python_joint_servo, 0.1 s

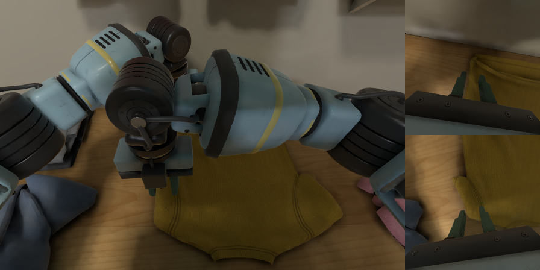R joints 120 2 -79 98 -92 99 91, 416 75 71, 0 3 -100, 8 -100 -3, 31. L joints 119 8 -72 56 67 -92 42, 690 68 62, 22 -1 -98, -5 -100 -1, 28. Torso joints 302. Base. Head 0 45. Camera 227 0 405, 71 0 -71, 0 -100 0
right.servo_j([2.102, 0.039, -1.385, 1.713, -1.608, 1.726, 1.585])
right.gripper.move(0.031)
left.servo_j([2.070, 0.132, -1.265, 0.973, 1.176, -1.604, 0.733])
left.gripper.move(0.028)
torso.move(0.302)
base.move(0.000, 0.000, 0.000)
head.move(-0.001, 0.785)

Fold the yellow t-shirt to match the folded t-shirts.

right.servo_j([2.093, -0.021, -1.424, 1.650, -1.627, 1.725, 1.529])
left.servo_j([2.063, 0.101, -1.259, 0.913, 1.170, -1.588, 0.759])
head.move(-0.001, 0.784)
